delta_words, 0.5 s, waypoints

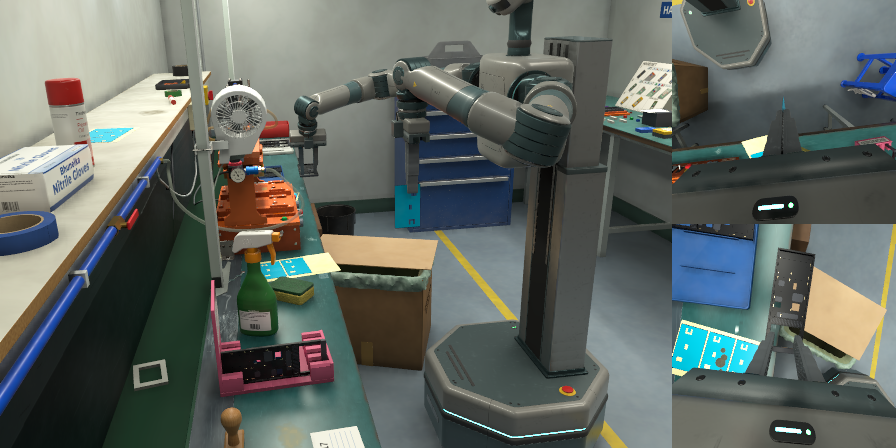R -120 558 2177, -4 95 31, 99 0 12, 35. L 164 395 1363, 0 100 0, 13 0 -99, 0. Base. Camera 632, -1 33 94, 100 3 0

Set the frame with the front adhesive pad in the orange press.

R left 1 down 1 away 1 tipaway 0 open 7 L left 1 away 1 tipaway 0 close 1 B496504500
